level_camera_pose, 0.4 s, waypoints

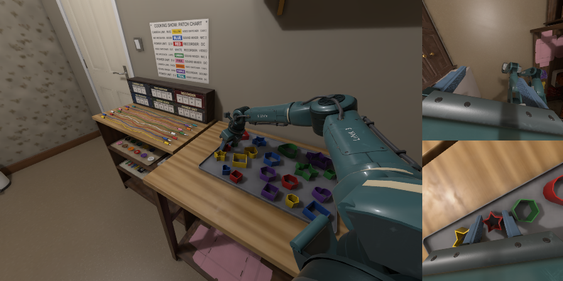R 73 444 633, -25 92 29, 77 0 64, 41. L -529 177 -62, 0 100 0, 85 0 53, 110. Base. Head -32 33. Camera 473, 0 55 84, 100 0 0
R518611408475592529577500564041 L368544234500600500585500553110 B500500500 E500500

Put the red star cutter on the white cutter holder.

R519604408475592529577500564031
